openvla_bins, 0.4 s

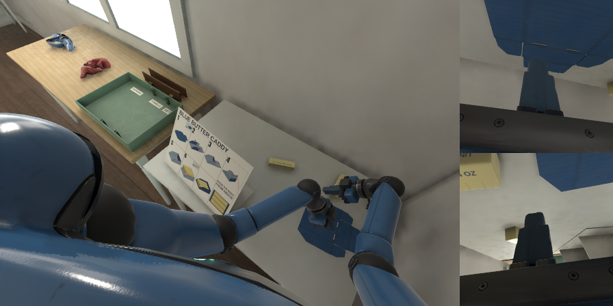R 404 157 854, -54 20 82, -50 71 -50, 0. L 373 278 769, 53 70 47, 50 -71 49, 0. Base. Camera 861, 0 -57 -82

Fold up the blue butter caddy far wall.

128 128 128 128 128 128 1 126 145 155 128 128 128 1 128 128 128
